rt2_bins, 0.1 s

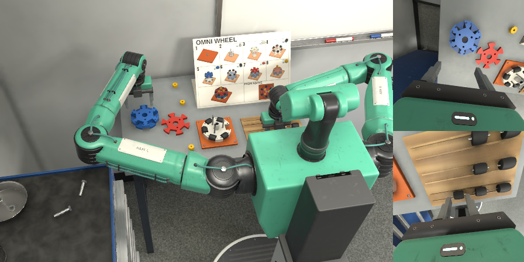R 413 -42 54, 0 0 -100, 0 -100 0, 35. L 569 468 157, 0 0 -100, 0 -100 0, 85. Base. Camera -615 450 1362, 64 -11 -76, -17 -99 1

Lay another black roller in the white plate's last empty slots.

0 128 128 128 128 128 128 174 128 128 128 128 128 128 59 128 128 128
